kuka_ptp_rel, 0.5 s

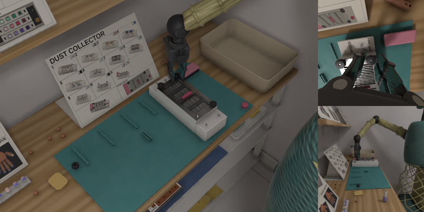R joints 121 34 40 102 -68 -57 -100, 756 -204 110, 0 0 -100, -50 -87 0, 31. Torso joints 643. Base. Camera 82 604 1124, 45 -47 -76, -73 -69 0

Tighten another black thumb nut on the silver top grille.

PTP_REL {A1 -1.98, A2 1.75, A3 3.30, A4 0.00, A5 -2.39, A6 -2.49, A7 -26.55}
